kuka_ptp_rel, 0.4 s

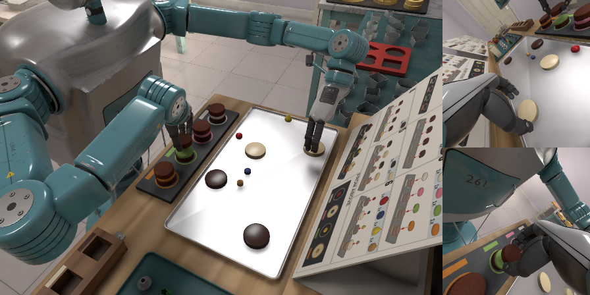R joints 103 39 -81 129 106 -63 -23, 355 -40 876, 0 0 -100, -34 94 0, 39, tips 16 19 125, 21 73 126, 4 73 126. L joints 96 26 -66 59 103 -82 -60, 641 133 849, 0 0 -100, 0 100 0, 65, tips 15 -6 125, 21 -87 126, 4 -87 125. Torso joints 148. Base. Camera 740 -489 1403, -37 61 -70, 88 47 -6

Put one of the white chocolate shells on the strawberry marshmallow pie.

R: PTP_REL {A1 -2.79, A2 0.08, A3 -2.06, A4 0.42, A5 -3.85, A6 1.59, A7 -0.45}
R: GRIP(36.9)
L: PTP_REL {A1 -3.22, A2 -0.02, A3 -0.05, A4 -0.15, A5 -1.23, A6 2.27, A7 -1.87}
